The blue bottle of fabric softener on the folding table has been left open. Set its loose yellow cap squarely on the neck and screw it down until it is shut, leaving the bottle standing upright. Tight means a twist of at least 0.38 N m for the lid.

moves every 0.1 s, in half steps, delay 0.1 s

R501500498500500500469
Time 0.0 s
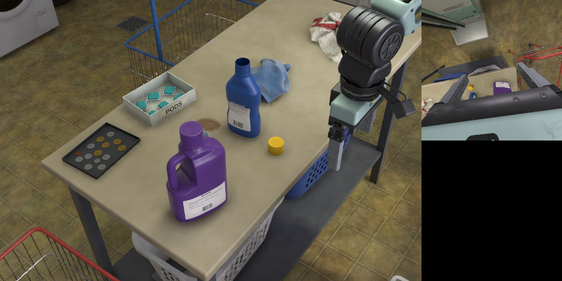C543 R555666418500600500436500423110e622586465

R500512512500492500500
R496532533500478500500
R493558561500460500500
R488580584500444500500
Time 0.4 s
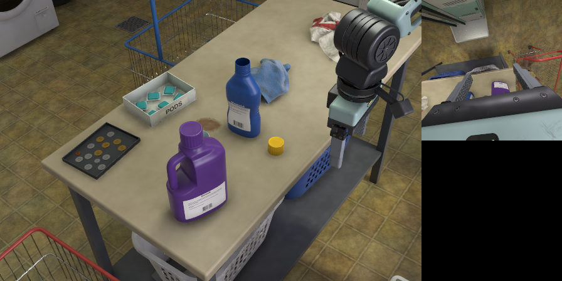C543 R554670422500600500444500417079e622586466

R486596599500434500500
R485600604500432500500
R486600602502432501500
R486598602502432501500
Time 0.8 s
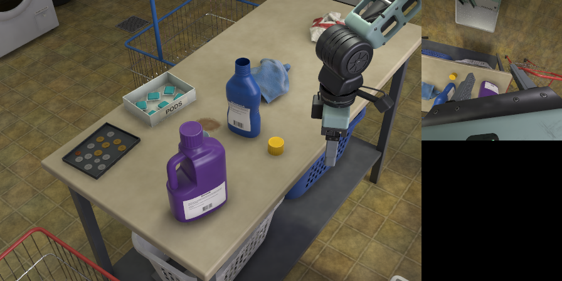C543 R551688440501600500483500401079e619586470

R486598602500430500500
R485598604500430500500
R485598604500432500500
R486596602502432501500
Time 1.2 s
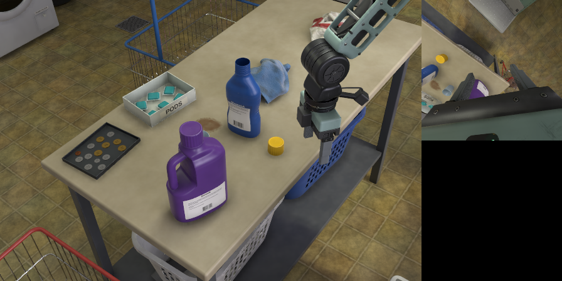C543 R548707460501600500528500404079e609589476

R486594606502430501500
R485590608500430500500
R485586611499432502500
R483586614499432502500
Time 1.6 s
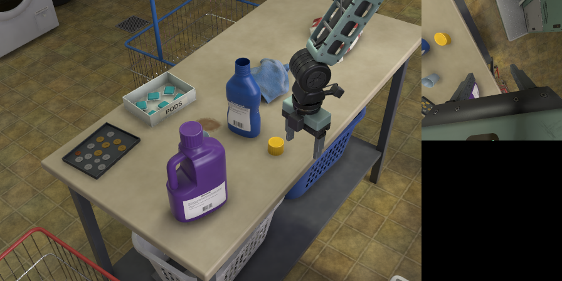C543 R545725481501600500568499427079e596597487

R485582615502432501500
R483578619502430501500
R483574619502432501500
R483572623500432500500
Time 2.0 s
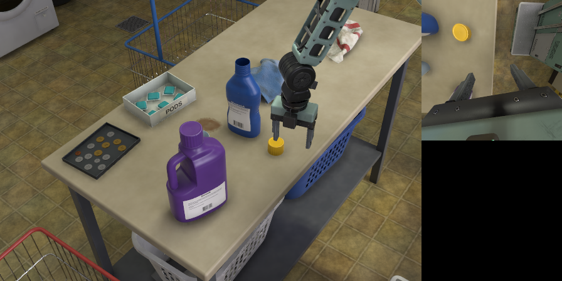C543 R542740501500600500591500459079e587608505

R483566614500444500500
R486554602502464501500
R490542581501482503500
R494530560
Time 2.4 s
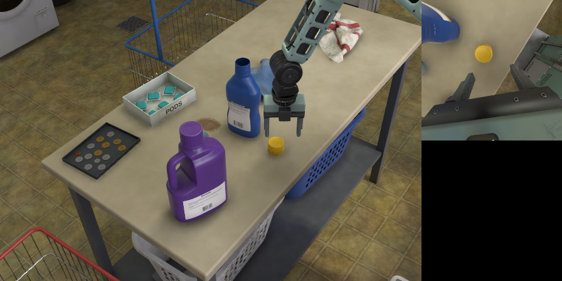C543 R539754525500600500600500496079e584621524

R496520537
hold
hold
hold
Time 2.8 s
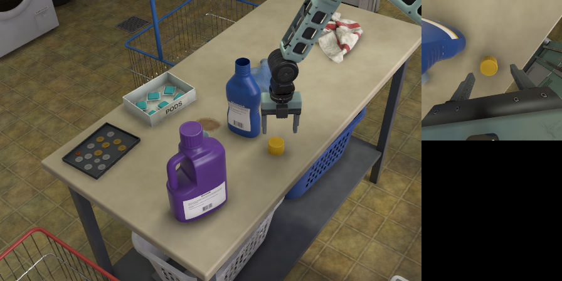C543 R538758532500600500600500498079e584627531

hold
hold
R502496497
hold
R500496496
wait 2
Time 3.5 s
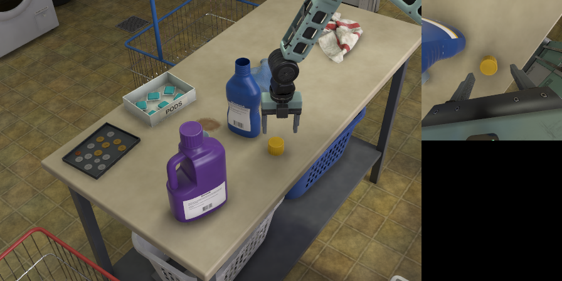C543 R538757531500600500600500498079e584626530

hold
R493520496
R488544493
R486566492
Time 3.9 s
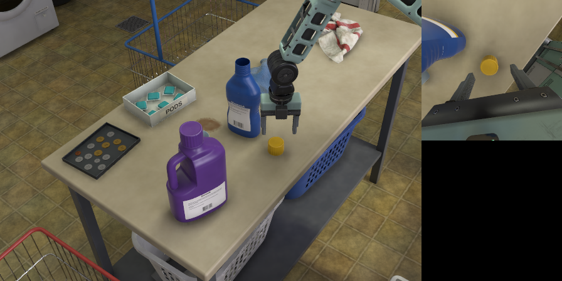C543 R537759531500600500600500497079e583627530

R491570495
R497560498
R501542498
R501518498
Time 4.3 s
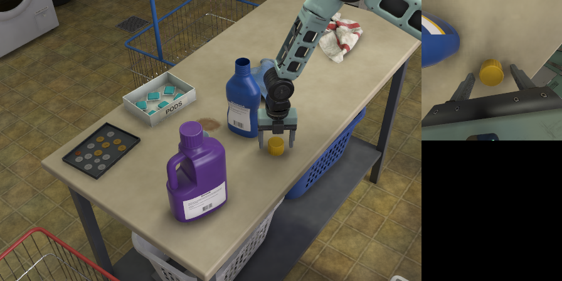C543 R535771530500600500600500498079e577638530

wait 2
R501498498
hold
R501498498500500500460
R501498498500500500460
R501498498500500500460
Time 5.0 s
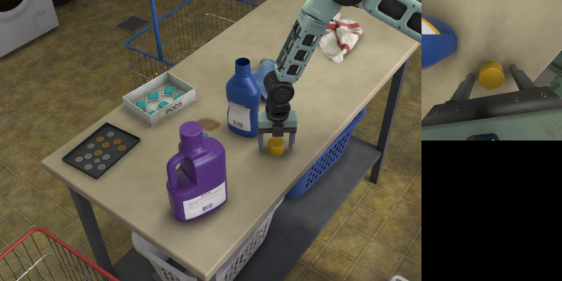C543 R535774530500600500600500498079e576640530

hold
R501498498500500500460
R501498498500500500490
R501482498500496500490
R501456498500490500490
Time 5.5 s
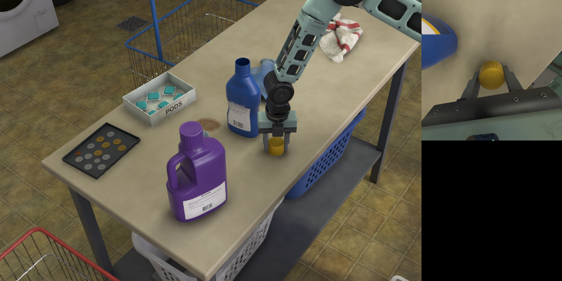C543 R535774530500600500600500498049e576640530

R501418498502482501500
R501388498500474500500
R501368498501470498500
R503360499501468498500
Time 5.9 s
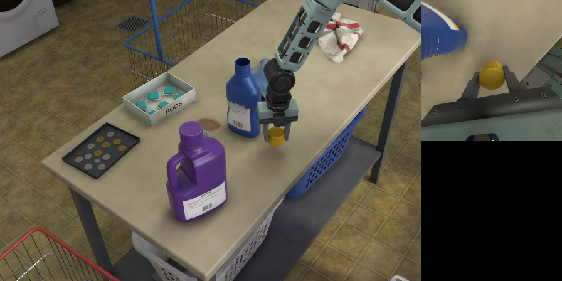C543 R535761530499600500600501508049e582630531

R501360498500468500500
R500362500500468500500
R495362504498468499500
R487364513500466500500
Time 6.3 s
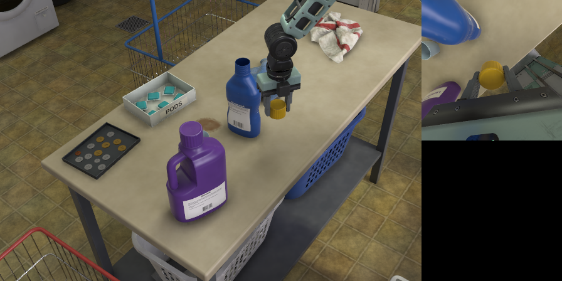C543 R535737530500600500596500527049e595614531

R472374530500468500500
R451390549500468500500
R438416563498470499500
R434450569500472500500
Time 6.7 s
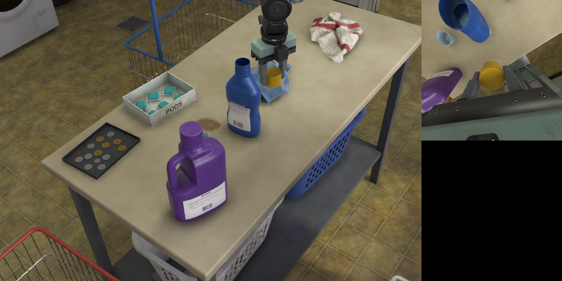C543 R530709536499600500587500550049e604608531

R442476560500478500500
R452492548502484501500
R468498529502490501500
R484504514
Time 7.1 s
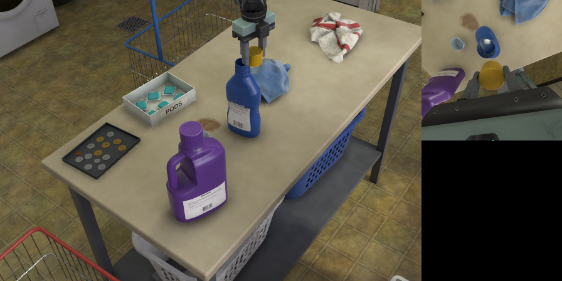C543 R518703548500600499578500563049e598616536

R498506503
R501506498
hold
R501502498
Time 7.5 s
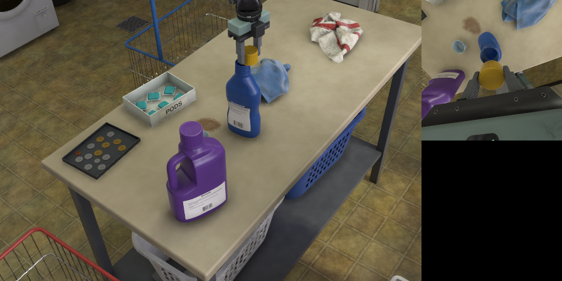C543 R516704550500600500577500564049e597618537

hold
hold
hold
hold
R500498500
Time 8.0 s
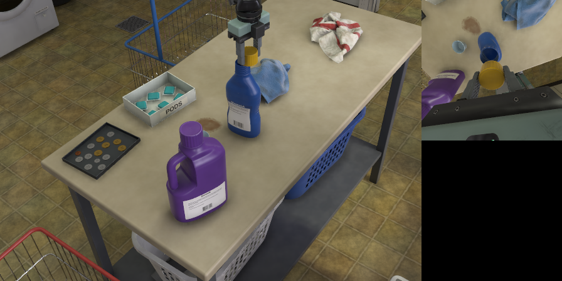C543 R516704550500600500577500564049e597618537

R498500503
R494502506
R494502506
R494502506
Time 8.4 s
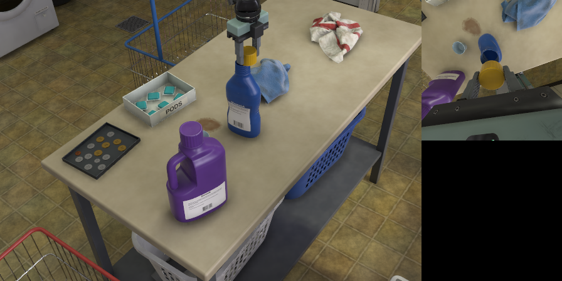C543 R515705551500600500577500564049e596619538

R495502509
R493502507
R493502507
R494502506
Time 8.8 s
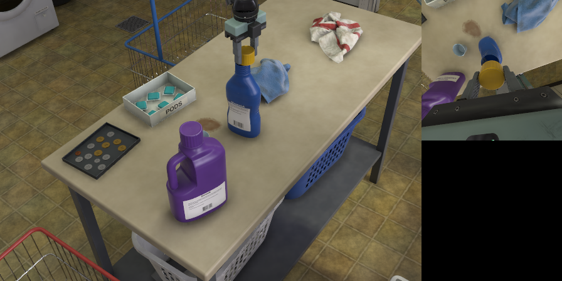C543 R514706553500600500577500564049e595621538

R495502509
R493502507
R494502506
R496504502
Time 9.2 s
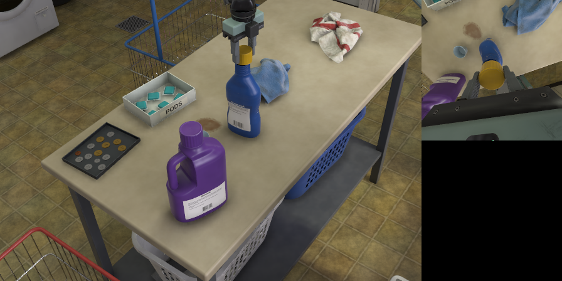C543 R513706555500600500577500564049e594623539

R500508500
R500510500
R501510498
R501510498
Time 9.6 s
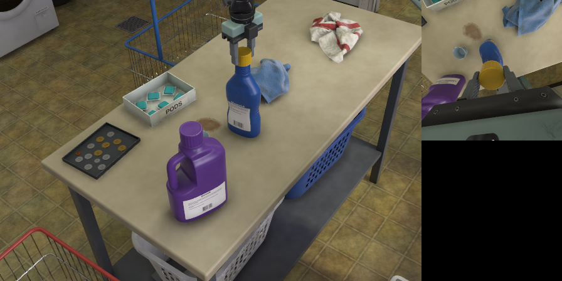C543 R512708555500600500577500564049e593624539

R501510498
R501512498
R502512497
R502512497
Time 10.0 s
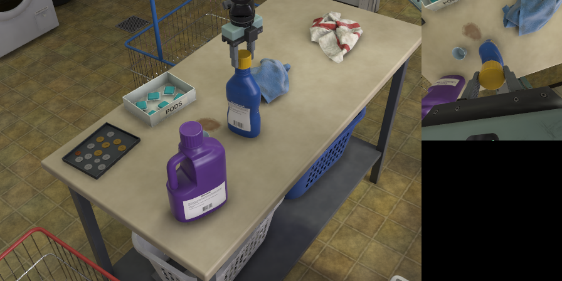C543 R512711555500600500577500564049e592625540

R501510498
R501510498
R501510498
R501512498
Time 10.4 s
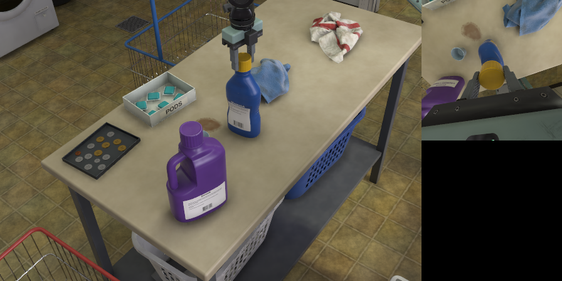C543 R512713555500600500577500564049e592626540

R501512498
R501510498
R501508498
R501504498
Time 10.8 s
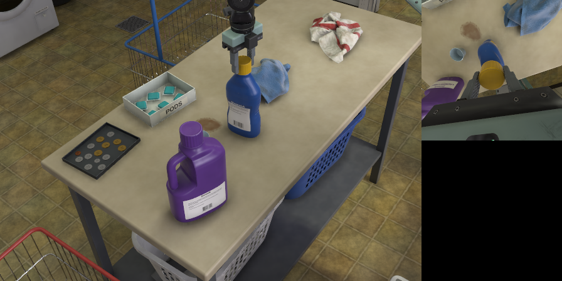C543 R512715555500600500577500564049e591627540

R501498498
hold
R502498497
hold
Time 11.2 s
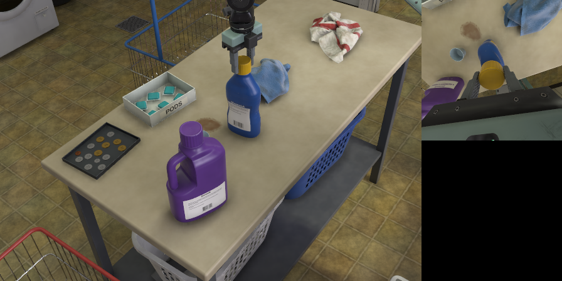C543 R512715556500600500577500564049e591628540

hold
hold
R501498498500506500500
R503502499501532498500
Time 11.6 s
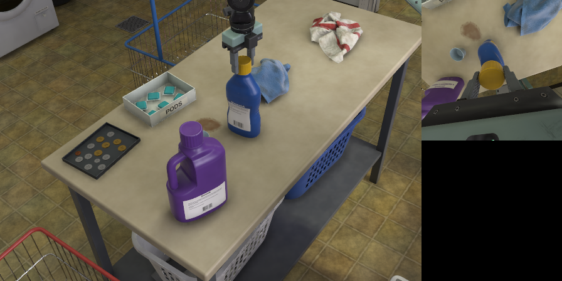C543 R512715555500600500577500564049e591627540

R502504497501566498500
R502506497501600498500
R502510497501622498500
R502512497500632500500
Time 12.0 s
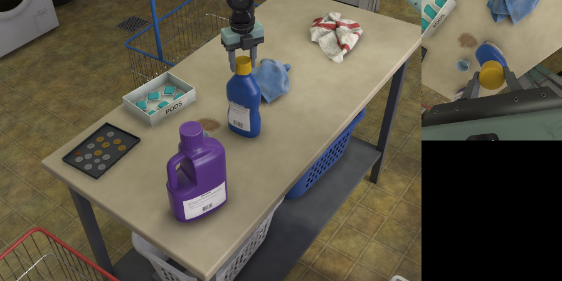C543 R512716556500600500598500522049e590626538

R502514497500634500500
R502516497501634498500
R502518497501634498500
R502520497500634500500
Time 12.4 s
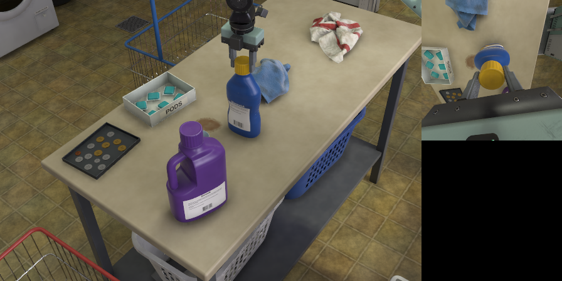C543 R512716556500600500579500439049e587623532

R502522497500634500500
R503524495500634500500
R503526495500634500500
R503530495500632500500
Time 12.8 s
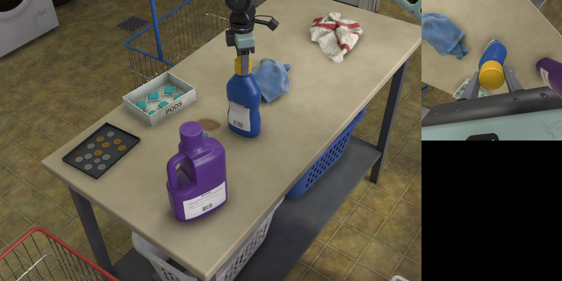C543 R512716556500600501504501400049e584622526

R503532495500634500500
R503534495498634499500
R503536495498634499500
R503536495498634499500
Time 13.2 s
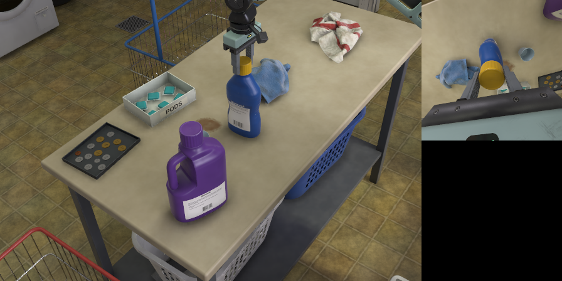C543 R512716556500600500425500433049e581621520

R503534495498634499500
R503530495500636500500
R503528495500628500500
R503528495498600499500
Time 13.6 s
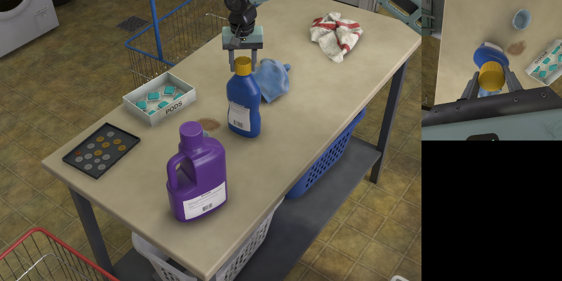C543 R512717556500600501401500515049e577623513

R503528495498570499500
R503528495498548499500
R503528495500538500500
R503528495500536500500
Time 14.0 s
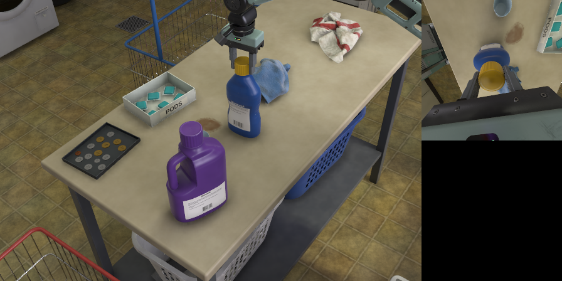C543 R512717556500600501417500557049e575624510

R503528495498536499500
R503528495498530499500
R503526495498520499500
R503524495500514500500
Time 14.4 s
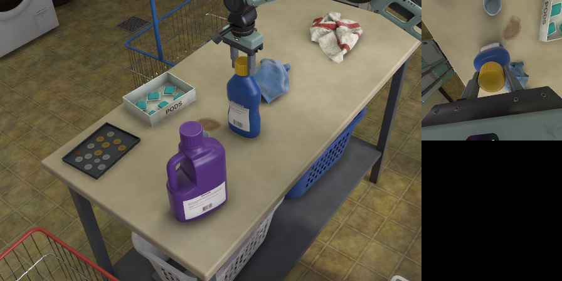C543 R512718556500600501430500571049e574624508

R503524495500514500500
R500500500500500500500
hold
hold
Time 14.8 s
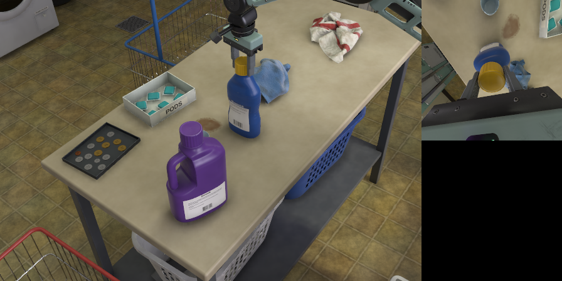C543 R512718556500600501432500574049e574624508

hold
hold
R499498497500498500533
hold
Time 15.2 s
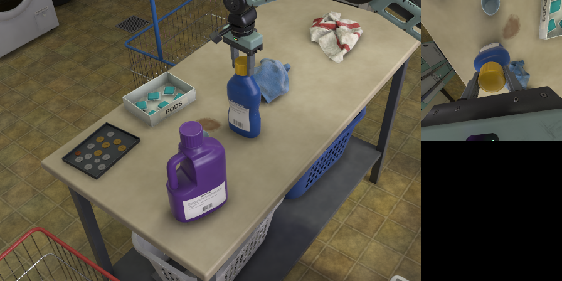C543 R512718556501600501432500573049e574624508

hold
hold
hold
hold
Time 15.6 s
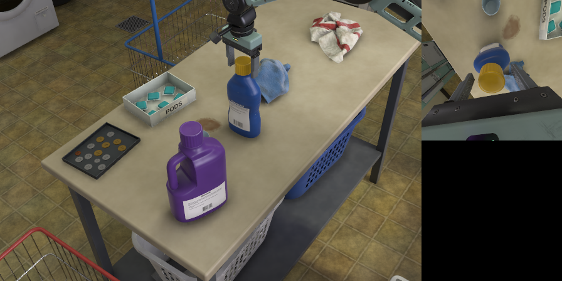C543 R512718556501600501431500573082e574624508

hold
R504482498
R504460498
R510428495
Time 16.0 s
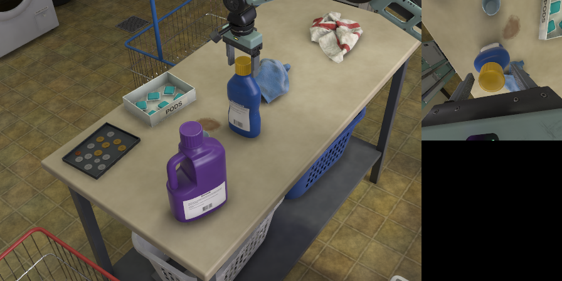C543 R512717556501600501431500573082e574624508

R521410489
R549418474
R575444459
R582468454
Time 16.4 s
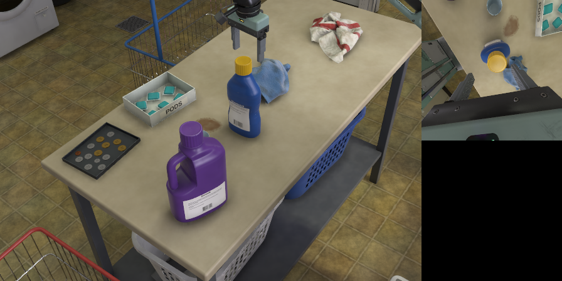C543 R518701553500600501431500573082e580615505

R573480463
R546488475
R522494488
hold
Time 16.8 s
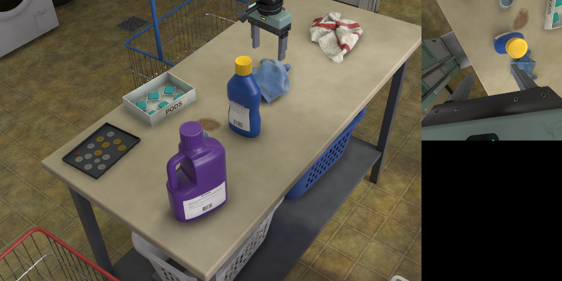C543 R530698547500600501431500573082e591603499

hold
hold
hold
hold
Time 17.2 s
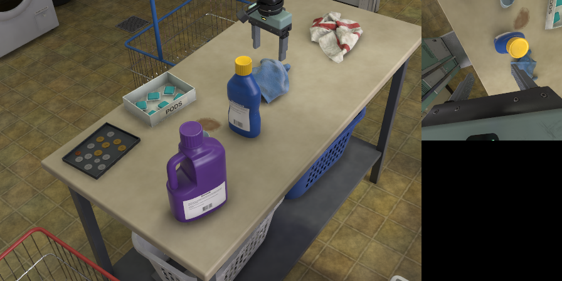C543 R530698547501600501431500573082e591603499

hold
hold
hold
hold
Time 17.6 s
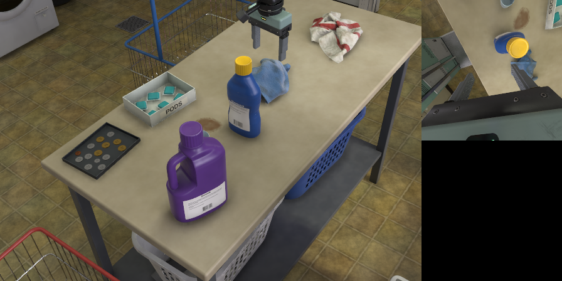C543 R530698547501600501431500573082e591603499

hold
hold
hold
hold
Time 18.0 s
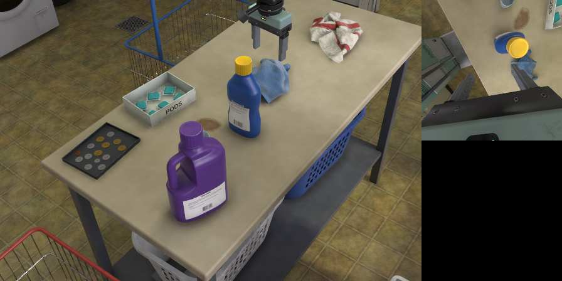C543 R530698547501600501431500573082e591603499

done
